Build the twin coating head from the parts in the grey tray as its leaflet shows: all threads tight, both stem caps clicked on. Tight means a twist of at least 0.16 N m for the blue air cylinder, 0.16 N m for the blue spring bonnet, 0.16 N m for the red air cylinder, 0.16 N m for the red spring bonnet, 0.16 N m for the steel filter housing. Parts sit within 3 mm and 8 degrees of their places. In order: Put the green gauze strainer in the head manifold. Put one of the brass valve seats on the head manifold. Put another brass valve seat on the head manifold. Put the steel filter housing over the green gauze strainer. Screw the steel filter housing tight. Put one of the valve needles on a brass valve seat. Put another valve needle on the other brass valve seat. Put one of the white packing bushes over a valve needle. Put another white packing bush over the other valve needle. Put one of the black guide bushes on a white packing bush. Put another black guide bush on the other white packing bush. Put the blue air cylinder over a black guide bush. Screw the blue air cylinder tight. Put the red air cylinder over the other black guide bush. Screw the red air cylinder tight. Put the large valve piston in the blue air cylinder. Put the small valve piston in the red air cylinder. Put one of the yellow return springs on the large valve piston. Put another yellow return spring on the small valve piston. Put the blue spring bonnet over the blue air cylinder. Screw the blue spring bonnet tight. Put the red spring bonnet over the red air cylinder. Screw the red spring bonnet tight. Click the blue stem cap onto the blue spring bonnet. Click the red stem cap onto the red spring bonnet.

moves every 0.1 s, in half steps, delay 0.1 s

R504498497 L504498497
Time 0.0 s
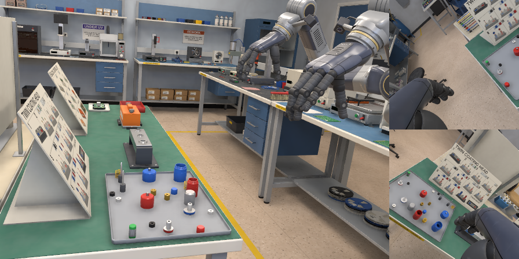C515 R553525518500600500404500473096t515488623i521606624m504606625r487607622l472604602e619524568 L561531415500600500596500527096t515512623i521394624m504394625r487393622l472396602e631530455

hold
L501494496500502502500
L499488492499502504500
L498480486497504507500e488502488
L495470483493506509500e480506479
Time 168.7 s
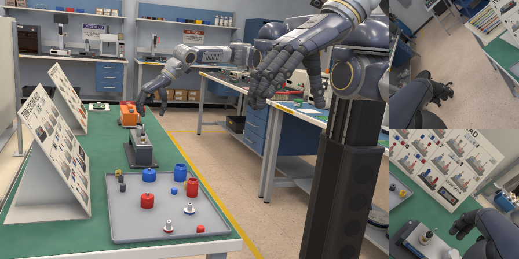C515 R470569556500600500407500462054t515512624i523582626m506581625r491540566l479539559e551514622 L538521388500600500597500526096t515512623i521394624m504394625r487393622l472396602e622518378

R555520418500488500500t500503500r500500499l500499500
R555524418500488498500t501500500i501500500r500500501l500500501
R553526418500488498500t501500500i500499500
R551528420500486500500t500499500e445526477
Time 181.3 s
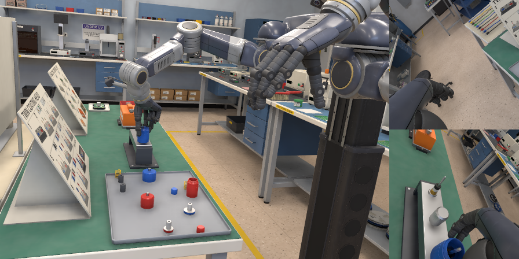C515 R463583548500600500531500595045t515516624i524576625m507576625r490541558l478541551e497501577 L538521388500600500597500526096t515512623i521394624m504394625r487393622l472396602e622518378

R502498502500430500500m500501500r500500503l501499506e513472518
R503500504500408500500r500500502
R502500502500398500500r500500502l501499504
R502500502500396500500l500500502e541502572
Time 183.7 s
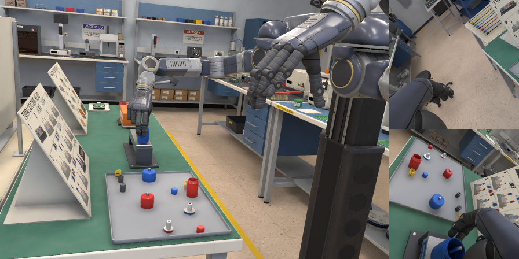C515 R463583548500600499501499400046t515516624i524577625m507577625r490540566l479539559e529529612 L538521388500600500597500526096t515512623i521394624m504394625r487393622l472396602e622518378

R500498502502432500500
R502498502502460500500
R502498502502484500500
hold
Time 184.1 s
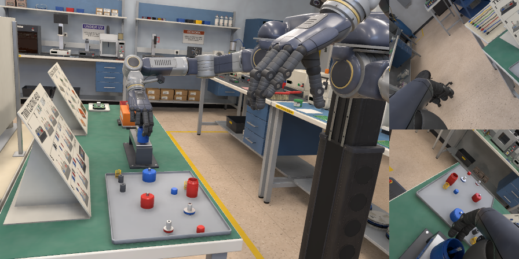C515 R463583548500600499543499410046t515516624i524577625m507577625r490540566l479539559e517528603 L538521388500600500597500526096t515512623i521394624m504394625r487393622l472396602e622518378

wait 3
R502500500
hold
R502500500
hold
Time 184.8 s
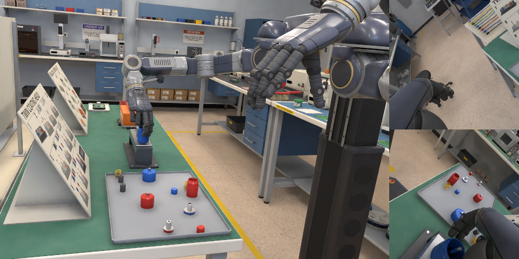C515 R463583548500600500543500410046t515516624i524577625m507577625r490540566l479539559e516528603 L538521388500600500597500526096t515512623i521394624m504394625r487393622l472396602e622518378

hold
Rt500501500i500498500m500499500
Rt500505500i500495500m500495500
hold
Rt500504500i500495500m500495500
Rt500504500i500495500m500495500
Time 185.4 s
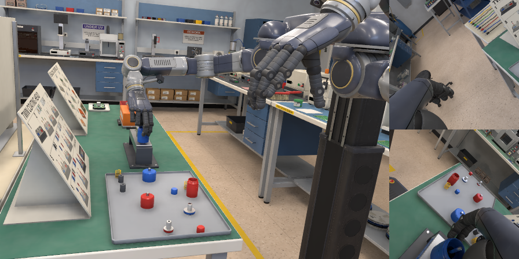C515 R463583548500600500543500410038t516520624i524572625m507573625r490540566l479539559e516528603 L538521388500600500597500526096t515512623i521394624m504394625r487393622l472396602e622518378

Ri500495500m500495500
Rt500501500i500499500m500499500
Rt500506499i499498499m500498499r500500499l500500499
R502500502t500512498i499495499m499496498r500500497l500500497
Rt501514497i499494498m499494498
Rt501515497i499492498m500493498r500500497l501501497
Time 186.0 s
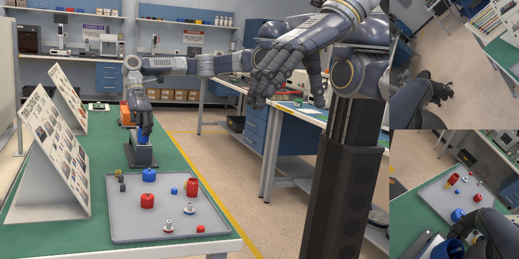C515 R463583548500600500543500410034t515521624i524570625m506571625r491540564l479539558e516528603 L538521388500600500597500526096t515512623i521394624m504394625r487393622l472396602e622518378

R502498500500516500500m500492498r499500497l501501498e510494510
R502498500500538500500t501514497l501501498
R502498502500564502500r500500497l500500498
R502500502500588502500e571508549
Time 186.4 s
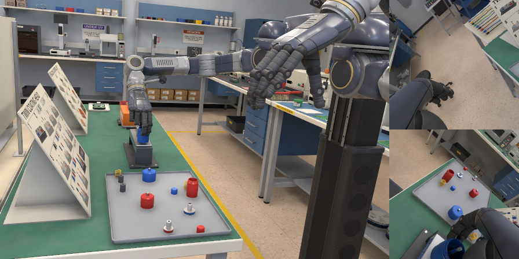C515 R463583548500600500531500405033t515522624i524569625m506570625r490540561l479540555e519528606 L538521388500600500597500526096t515512623i521394624m504394625r487393622l472396602e622518378

R502500502500602500500i499493499m500493498r500501497l500500498
R502498502500606500500e568470543
R502498502498592502500e548446532
R502500502498574502500r500501499l500501499
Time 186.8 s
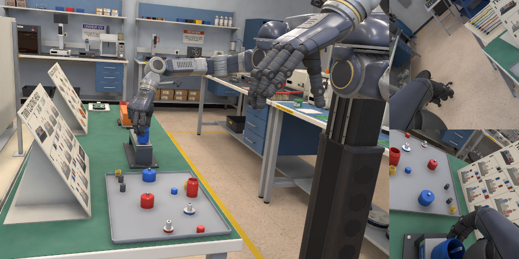C515 R463583548501600501460501408033t515522624i524569625m506570625r490541558l479540552e534526616 L538521388500600500597500526096t515512623i521394624m504394625r487393622l472396602e622518378

R502500502500564500500
R502500502502560500500e492436499
R502500502500560500500t502514497r499501499l500501499
R504500501500560500500
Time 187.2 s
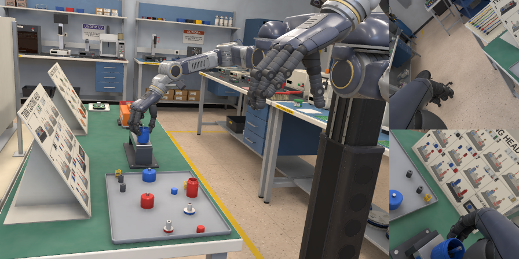C515 R463583548500600500421500439033t515522624i524569625m506570625r490542557l478541552e537514618 L538521388500600500597500526096t515512623i521394624m504394625r487393622l472396602e622518378

R504500501500560500500
R502500502500570498500e473534486
R502500502500586500500e451536474
R502500502500598500500
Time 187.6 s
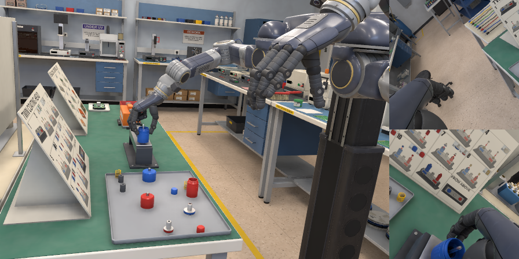C515 R463583548500600500402500482033t515522624i524569626m506571625r489542556l478542551e534515617 L538521388500600500597500526096t515512623i521394624m504394625r487393622l472396602e622518378

R502500502502604500500e415538442
R502500502502606498500
R502500502502606498500e417538421
R502500502502606498500e423514420
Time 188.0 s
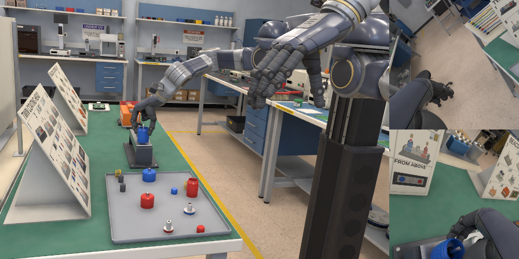C515 R463583548499600499416500554033t515522624i524569626m506570625r489543556l478542551e518523606 L538521388500600500597500526096t515512623i521394624m504394625r487393622l472396602e622518378

R504500501502606498500e425470417
R504500501502606498500e434440422
R504500501502606498500e447440426
R504500501500594498500e464450441
